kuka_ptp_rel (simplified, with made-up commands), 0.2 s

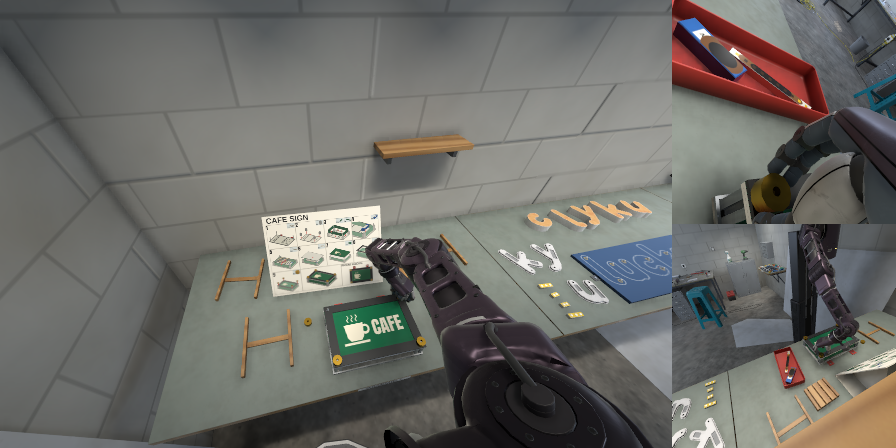R joints 59 37 -113 36 90 -79 154, 406 -434 894, 0 1 -100, -86 -51 0, 27, tips 12 19 104, 21 59 106, 5 59 105, -8 34 53, -18 33 48. Torso joints 878. Base. Head -28 42. Camera 125 -42 1606, 66 -34 -67, -47 -89 0

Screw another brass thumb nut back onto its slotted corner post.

PTP_REL {A1 -0.09, A2 0.02, A3 0.07, A4 -0.27, A5 -0.01, A6 0.05, A7 -0.26}
GRIP(27.0)
SET_index({index_x -1.0, index_y -0.1, index_z 0.0})
SET_ring({ring_x 0.0, ring_y -0.1, ring_z 1.5})
